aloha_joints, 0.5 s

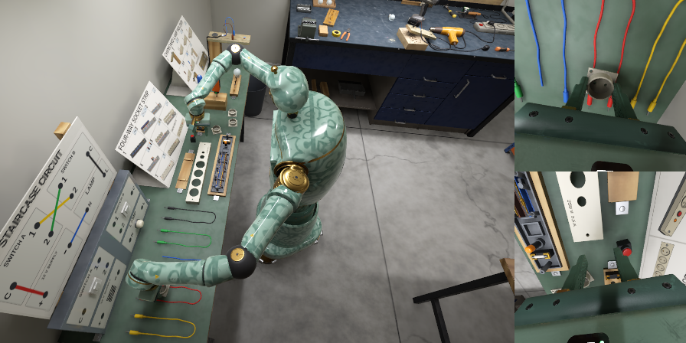R joints 122 30 -121 99 -98 80 -60, 524 -153 77, 0 -1 -100, 99 15 0, 46. L joints 114 68 -115 66 128 -93 19, 520 570 59, 0 0 -100, 8 100 0, 41. Torso joints 231. Base. Camera 219 722 1085, 0 -56 -83, -99 -8 6
[1.984, 1.186, -2.012, 1.151, 2.230, -1.628, 0.336, 0.37, 2.132, 0.520, -2.109, 1.727, -1.718, 1.401, -1.039, 0.42, 0.231, 0.000, 0.000, 0.000]

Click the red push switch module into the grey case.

[1.983, 1.186, -2.012, 1.150, 2.232, -1.629, 0.335, 0.28, 2.080, 0.448, -2.111, 1.492, -1.678, 1.422, -1.257, 0.44, 0.231, 0.000, 0.000, 0.000]
